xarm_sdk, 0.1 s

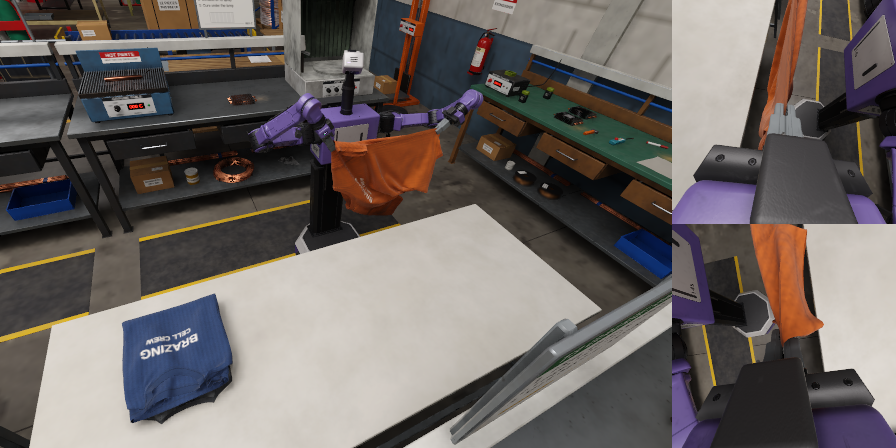R 415 -254 1256, 0 50 -87, 100 0 0, 7. L 412 308 1248, 0 -77 -64, -100 0 -1, 4. Base. Camera 1482 -787 1909, -65 36 -67, 43 90 7
right.set_servo_cartesian([414.6, -254.3, 1256.4, -179.9, -30.0, 90.1])
right.set_gripper_position(63)
left.set_servo_cartesian([412.2, 307.8, 1247.5, -179.5, -50.5, -90.3])
left.set_gripper_position(34)
base.move(0.0, 0.0, 0.0)

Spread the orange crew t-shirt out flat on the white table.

right.set_servo_cartesian([414.4, -254.6, 1256.7, -179.9, -30.0, 90.1])
right.set_gripper_position(72)
left.set_servo_cartesian([412.3, 312.5, 1247.2, -179.3, -51.5, -90.5])
left.set_gripper_position(56)
base.move(0.2, 0.0, 0.0)
